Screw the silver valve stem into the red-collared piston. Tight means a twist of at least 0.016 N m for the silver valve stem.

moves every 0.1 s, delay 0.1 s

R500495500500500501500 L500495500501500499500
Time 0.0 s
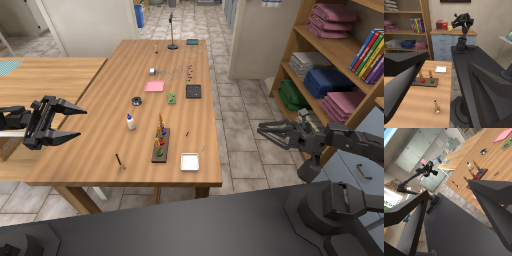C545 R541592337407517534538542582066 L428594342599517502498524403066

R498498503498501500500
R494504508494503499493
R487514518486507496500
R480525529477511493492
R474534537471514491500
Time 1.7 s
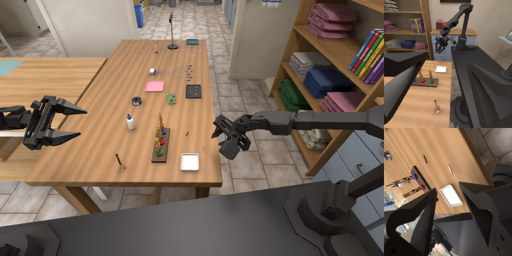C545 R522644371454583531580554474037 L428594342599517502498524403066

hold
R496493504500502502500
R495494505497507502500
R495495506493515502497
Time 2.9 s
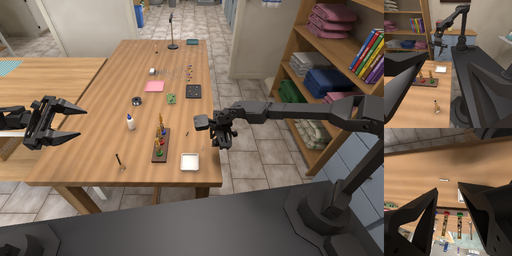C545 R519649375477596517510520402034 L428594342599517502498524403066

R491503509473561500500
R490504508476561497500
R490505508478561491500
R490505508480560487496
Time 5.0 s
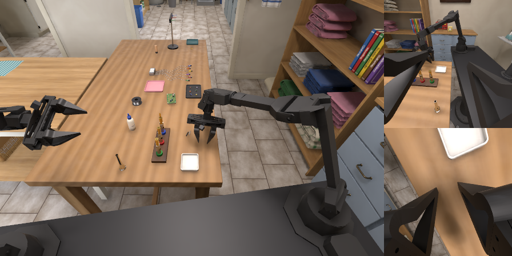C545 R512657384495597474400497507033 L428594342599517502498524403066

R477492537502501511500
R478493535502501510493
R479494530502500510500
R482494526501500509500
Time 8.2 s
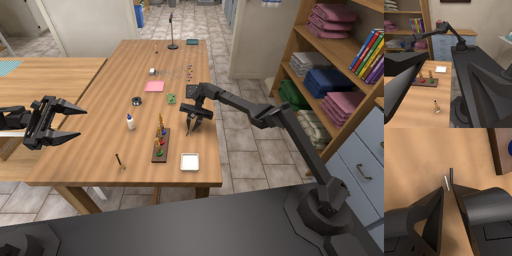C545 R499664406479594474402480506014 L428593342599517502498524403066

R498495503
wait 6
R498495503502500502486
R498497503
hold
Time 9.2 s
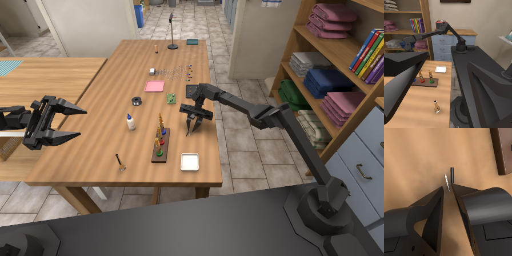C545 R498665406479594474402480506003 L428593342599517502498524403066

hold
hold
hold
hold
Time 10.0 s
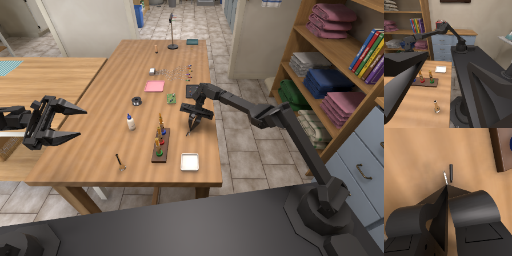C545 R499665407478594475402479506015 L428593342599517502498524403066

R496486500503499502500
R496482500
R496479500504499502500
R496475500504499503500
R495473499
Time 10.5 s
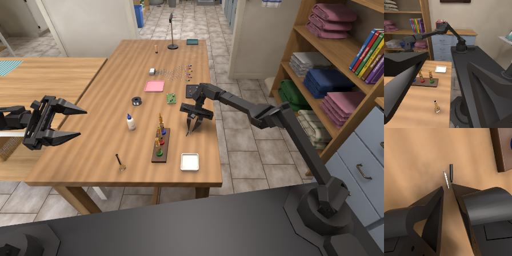C545 R499665407479594475402479506015 L428593342599517502498524403066

R495471499504500504500
R496471499
R496473499
hold
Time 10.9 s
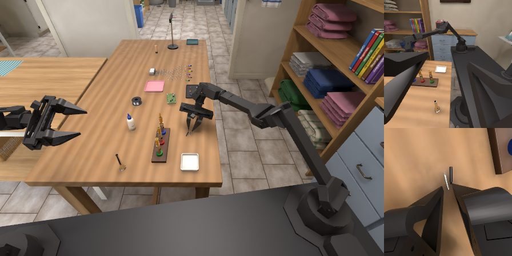C545 R499663406478594475402479505015 L428593342599517502498524403066

hold
hold
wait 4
R495479501504500503497
R495482501
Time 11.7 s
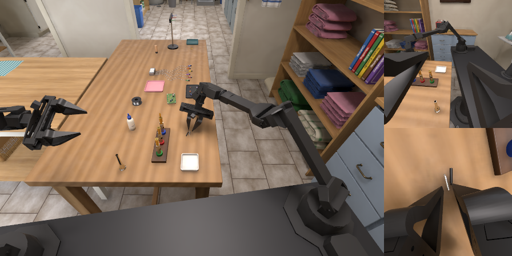C545 R499663406478594475402479505015 L428593342599517502498524403066

R495484501
R495485501
R496485502
R496486501504500504500
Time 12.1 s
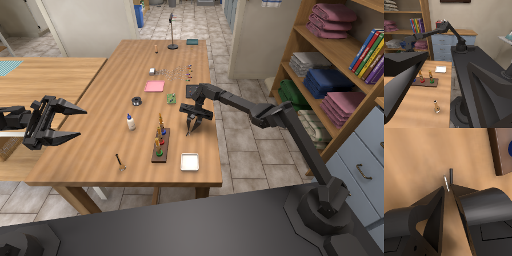C545 R498664405478595476402479506012 L428593342599517502498524403066

R496485501
hold
R496483501503500503500
hold
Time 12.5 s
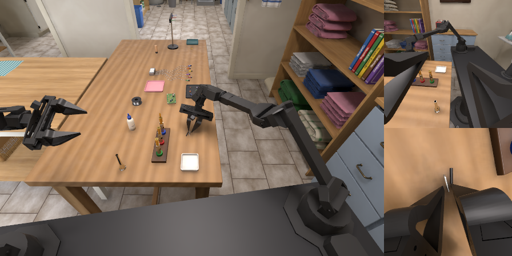C545 R498665405477595477403478506012 L428593342599517502498524403066

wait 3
R496484502502500503497
hold
R496485502502500503497
hold
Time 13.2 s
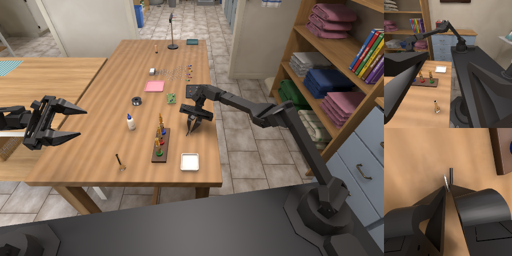C545 R498665405477595477403478506004 L428593342599517502498524403066

hold
hold
hold
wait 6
R497489501502500502505
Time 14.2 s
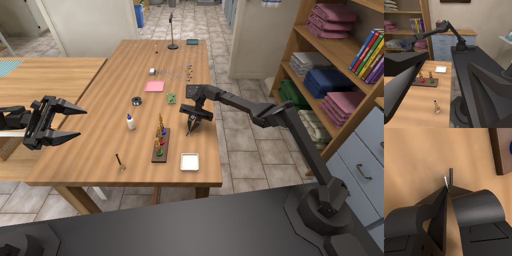C545 R498665405477595477403478506004 L428593342599517502498524403066

R497493501
R497497500501500501500
R498499499
R498500499500500500500
R498501499500499500497
hold
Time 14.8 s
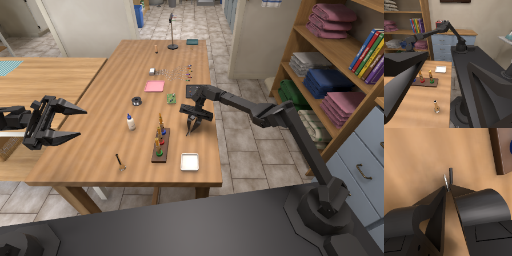C545 R498665406477595477403478506008 L428593342599517502498524403066

R498502499
hold
hold
hold
R498502499500499500508
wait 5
R499498499502499501490 L503501502505502503500
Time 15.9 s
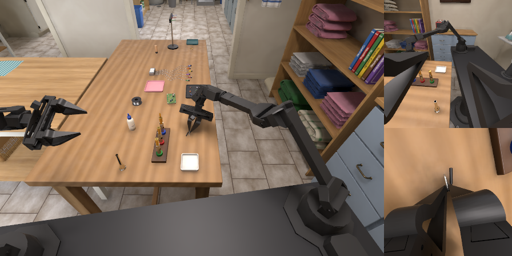C545 R498665406477595477403478506004 L428593342599517502498524403066

R500493499503497502500 L505509504508504507497
R501482499507495505500 L510521508515508515500
R502470499510492509500 L514532511521512522500
R499456497516488513500 L517540514526515527500
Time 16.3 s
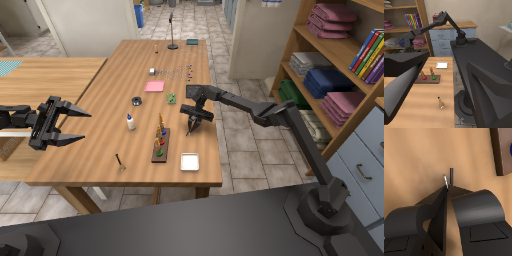C545 R499665405476595479403476503004 L430599343596527499490532406063

R494441496522485519500 L519544516529517530496
R486432492529480524500 L519544520532519531500
R479429486533476527500 L519542524536521532500
R475430481535474529500 L519538529541525532500
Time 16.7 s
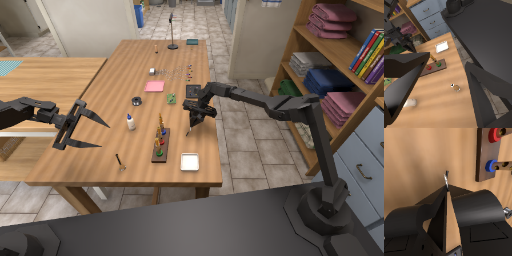C545 R498654403462592494411461476004 L435614348581558494458550424059

R474431478536473530500 L519534533544529531500
R473435477536473530500 L523527536547533530500
R471439477535474530500 L528521537548535529500
R468444474534474530500 L538512538550537527500
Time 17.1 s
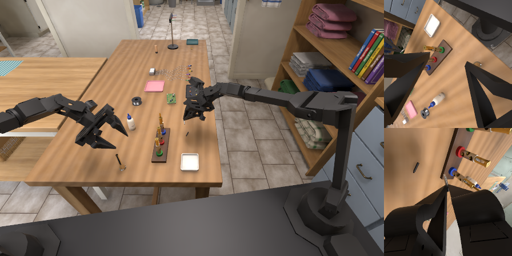C545 R488636396432572509445458428004 L442629358551585508417552479059

R466448472533475530500 L547503537551540525497
R465451472531476530500 L553495535550541523500
R467455475528478528500 L554489532547540520500
R471463482523482525500 L546487526538532515500
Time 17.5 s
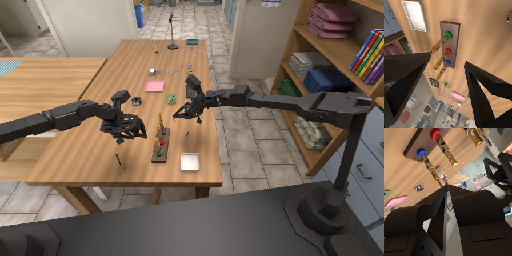C545 R477625387411545506484481403004 L457632368536586535411521541056

R476477489517485520500 L534487519528523510500
R480493496511489514500 L520488513517513505500
R484497502508492511500
R487495504506495509500
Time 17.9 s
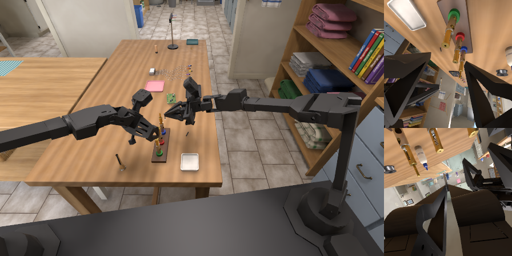C545 R471623384404529498501497400004 L465631373536581546421500561056

R491493505504497507500
R494491505503498505500
hold
hold
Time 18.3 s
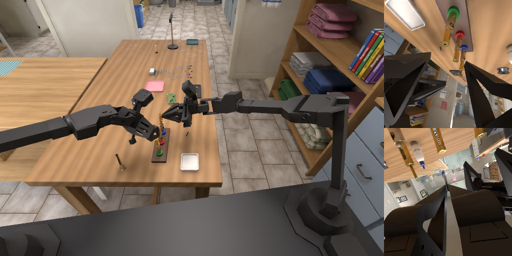C545 R469625384404526496504500400004 L465631373536581547421500561056

hold
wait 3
R496492502502498503500
R494496500503497503500
R493499499504495504500
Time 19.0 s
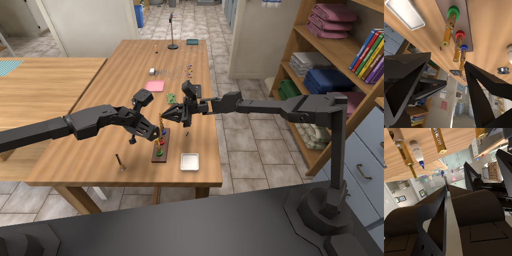C545 R468626384404526494506501400004 L465631373536581547421500561056

R492498499504495504500
R492498499503495504500
R493497499503496504500
R494496499503496504500
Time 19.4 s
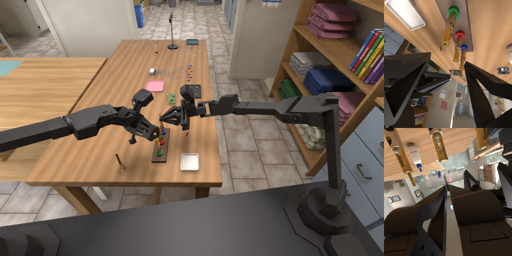C545 R467629384404525490511503401004 L465631373536581547421500561056

R494495499503496504500
R495493500
hold
hold
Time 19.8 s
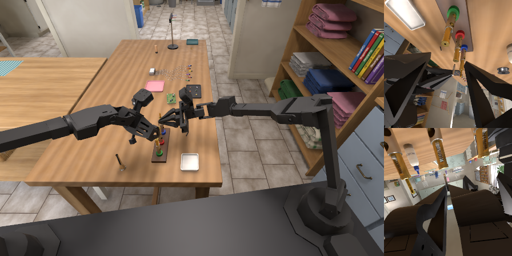C545 R466631383404524487515505401004 L465631373536581547421500561056

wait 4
R498488501501499503500
R497490501
R497492501
R498494502501499503500
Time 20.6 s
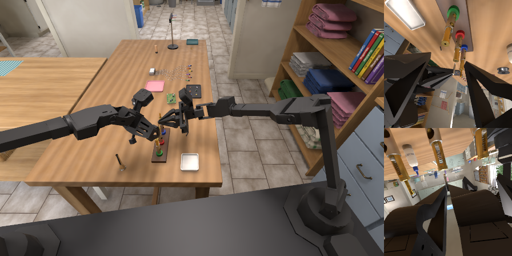C545 R465632383404523486516505401004 L465631373536581547421500561056

R498494502
R498494503
hold
hold
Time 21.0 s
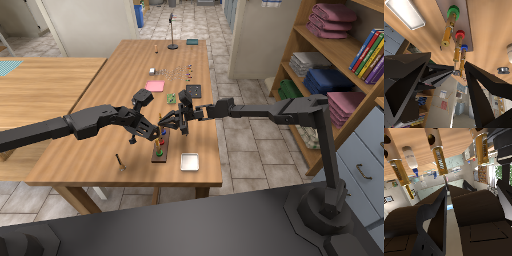C545 R465633382404523485516505402004 L465631373536581547421500561056

R499491504501500502500
hold
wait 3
R499491504501500502519
hold
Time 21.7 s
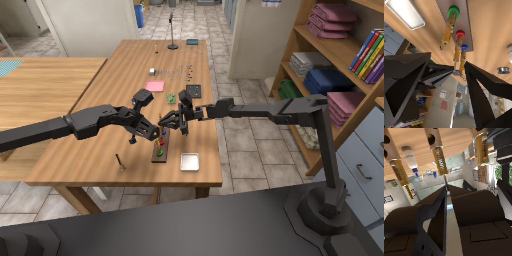C545 R465633382404523485517505402004 L465631373536581547421500561056

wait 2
R500487503
R503484502
R508479502502500502506 L504491503500498497495
R516472502502501501500 L503491504497493495500
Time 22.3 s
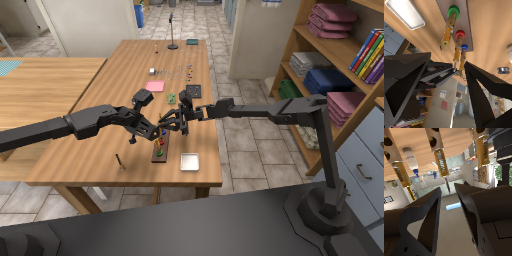C545 R465634383404523485517505402023 L465631373536581547421500561056

R524465500502503497503 L503491508491486492474
R532461498502506493500 L502490514484477491500
R537464495502509487500 L502488521479473494494
R542470493502512481500 L504486526476473501500
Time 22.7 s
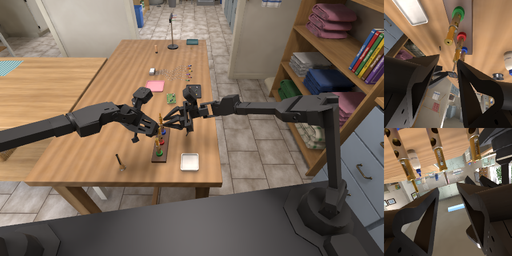C545 R473630382405530488513502401030 L466630375534584542412512546024

R545474493502513477500 L505486528477477507496
R546477493503514475500 L505488526480482510500
R544479492504513475500 L504490521484487510500
R541480492505512476500 L502492516489492507500
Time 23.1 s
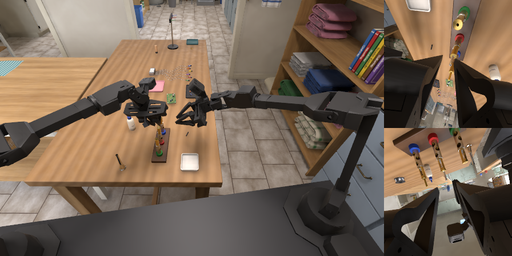C545 R487626380417555500497496400030 L467629383517595525402513518020

R536481493506509480500 L501492510494495504500
R528483494505506485500
R519485496505503491500
hold
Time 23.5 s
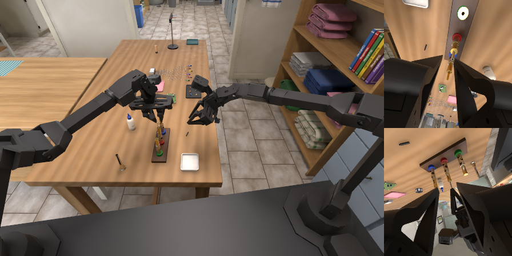C545 R497624378431572509486499401030 L468630386510598518401508511020

hold
hold
R501485498
hold
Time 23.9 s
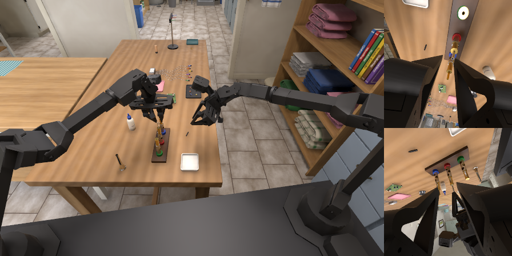C545 R499624378435576511485501401030 L468629386510598518401508511020

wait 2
L499495502500499500500
L498499502499499501500
L497501502499500501500
L496501503499500501497
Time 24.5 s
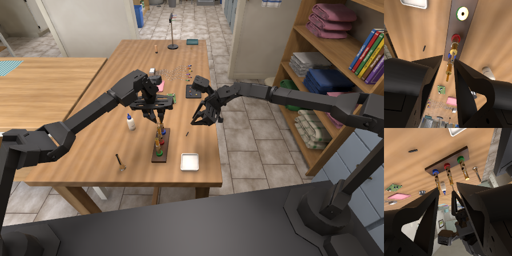C545 R499624378435576511485501401030 L467631386508598516401506511020

L496500503499500501500
L496500503
hold
hold
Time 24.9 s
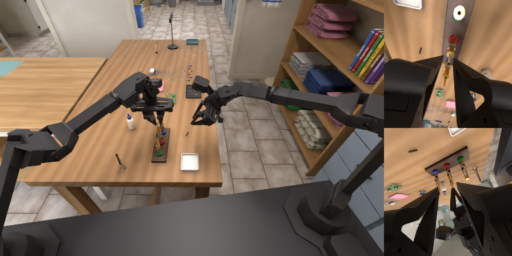C545 R499624378435576511485501401030 L466633386506599513401504511017

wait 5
L500493501502521502483
L501493501504542504500
L502493500505559506500
L502493500505562506500
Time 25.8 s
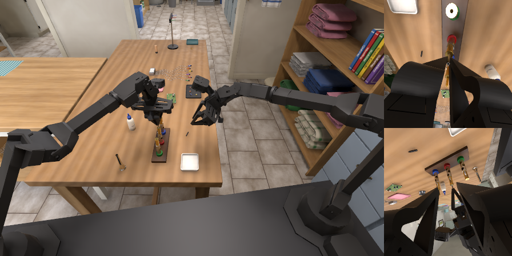C545 R499624378435576511485501401030 L466633386506599513408500540003

L502493500505563507500
L501493500505563507500
L501493500505563507500
L500493500505563507500
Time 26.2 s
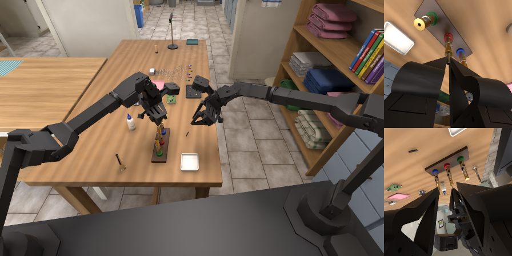C545 R499624378435576511485501401030 L467634386507599513453492588003

L499493500506563506500
L499493501506564506500
L499493501506564506500
L499493501506563507500
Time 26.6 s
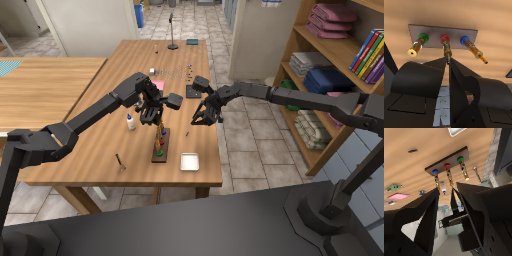C545 R499624378435576511485501401030 L467634385507599511538487592004

L499493501506563507500
L499493501506563507500
L499493501506564506500
L499493501505564506500
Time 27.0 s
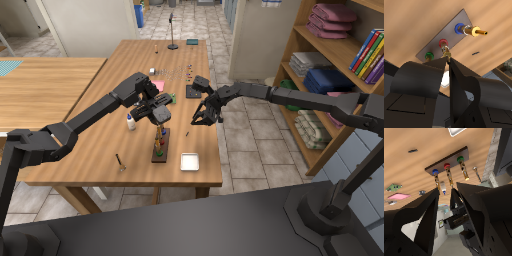C545 R499624378435576511485501401030 L466634385506599511592490539004

L500493501505563506500
L499493501505559506500
L500493501504542504500
hold
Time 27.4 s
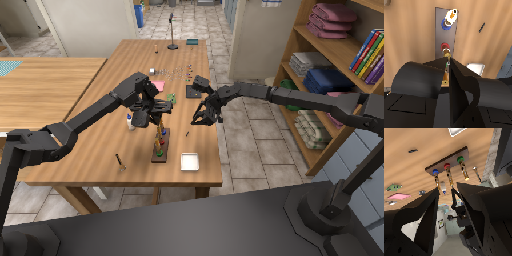C545 R499624378435576511485501401030 L466634385505599510594499466003

hold
hold
L501493501500478496514
L501493501499455493500
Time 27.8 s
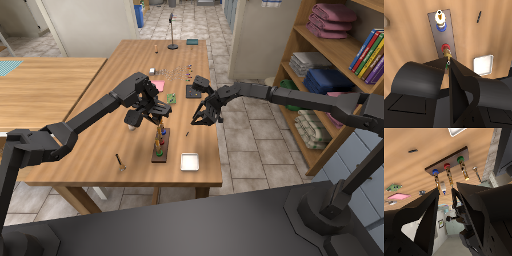C545 R499624378435576511485501401030 L466634385505599511590500457004

L502493501497438491500
L503493501497434490500
L503492501497433490500
L503492502497433490500
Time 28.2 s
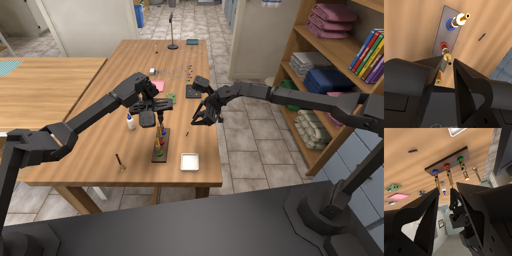C545 R499624378435576511485501401030 L466634385506599510598493517017

L503492502498433490500
L503492503498433490500
L503491504498433490500
L502491503498433490500
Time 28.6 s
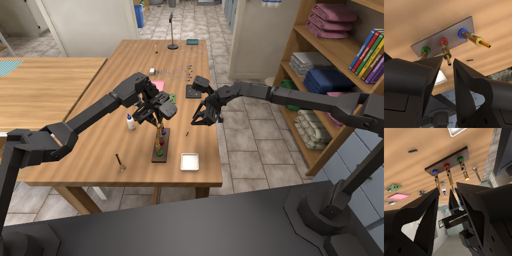C545 R499624378435576511485501401030 L466634385507599511545487588017

L502491504498433490500
L501491504498432490500
L501491503498433490500
L501491504498433490500
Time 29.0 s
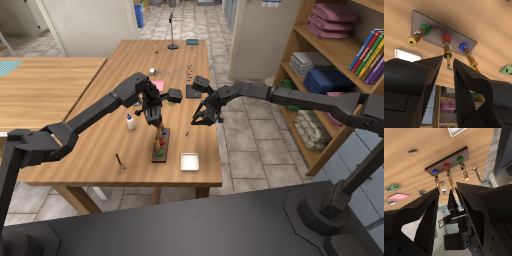C545 R499624378435576511485501401030 L466634385506599512465491593017

L500491503498433490500
L500492503498432490500
L500491503498432491500
L499491502498433491500
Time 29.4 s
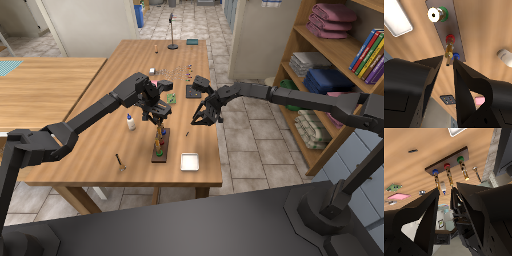C545 R499624378435576511485501401030 L466634386506599512412500547017

L499491501498433491500
L500491500498433490500
L500491500497433490500
L500491499497433490500
